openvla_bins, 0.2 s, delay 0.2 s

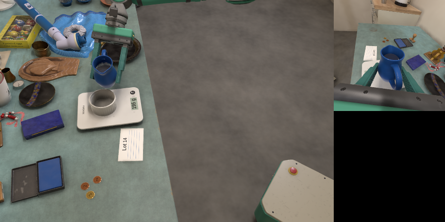R -201 -109 976, -18 98 0, -98 -18 7, 74. Camera 1547, 1 -66 -75

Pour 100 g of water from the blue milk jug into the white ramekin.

124 128 145 144 130 133 127
